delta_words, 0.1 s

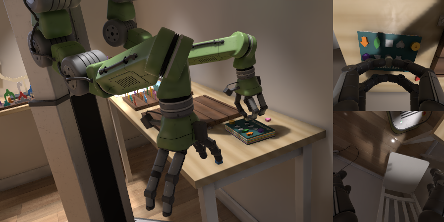R -10 334 503, 0 100 0, 59 0 81, 126, tips 19 -94 133, 18 94 134, -18 95 134, -18 -94 134. L 236 415 972, 9 100 4, -36 0 93, 11, tips 18 14 131, 18 -13 131, -18 -6 130, -18 5 130. Base. Camera 454, -5 34 94, 99 16 0

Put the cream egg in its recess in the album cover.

R right 0t500500500i500500500m500499500r500500500 L right 8 down 7 cw 3 tipright 1 close 11t500491495i500514492m500513492r500488492 B500500500
